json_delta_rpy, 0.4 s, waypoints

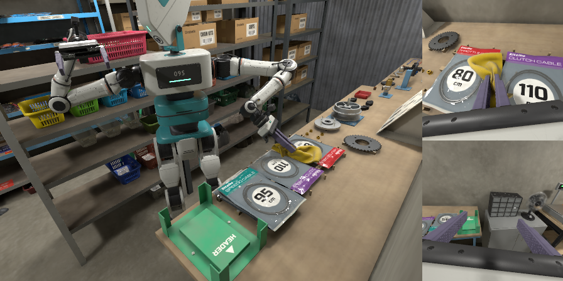R 336 -328 471, 93 22 -29, 23 -97 0, 128. L 466 414 60, 49 60 -63, 77 -64 0, 11. Base. Camera 1199 -106 610, -85 19 -50, 25 97 -7

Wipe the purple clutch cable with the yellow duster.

{"right": {"position": {"x": -0.4, "y": -0.2, "z": -0.2}}, "left": {"position": {"x": 45.5, "y": -63.5, "z": -10.0}, "rotation": {"roll": 0.3, "pitch": -0.3, "yaw": -12.0}, "grip": 0.05}, "base": {"forward": 0.0, "left": 0.1, "turn_left": 0.0}}
